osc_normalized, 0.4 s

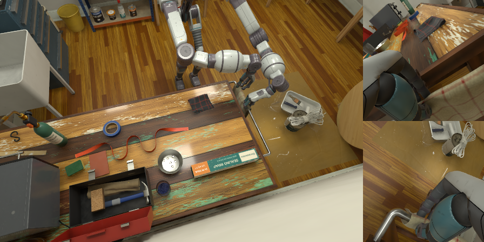R 689 181 -8, 4 -56 -83, 6 83 -56, 10, tips 21 45 153, 31 75 155, 6 76 154. L 862 173 -7, 6 -18 -98, -2 98 -18, 12, tips 21 -42 153, 30 -74 156, 6 -75 155. Base. Camera 1421 -489 1192, -43 13 -90, 28 96 0

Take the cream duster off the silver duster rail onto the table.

[0.000, 0.015, 0.024, 0.000, 0.000, 0.000, 0.96, 0.000, 0.000, 0.000, 0.000, 0.000, 0.000, 0.000, 0.000, 0.000, -0.001, 0.001, 0.030, 0.000, 0.000, 0.000, 0.94, 0.000, 0.000, 0.000, 0.000, 0.000, 0.000, 0.000, 0.000, 0.000, 0.000, 0.000, 0.000]
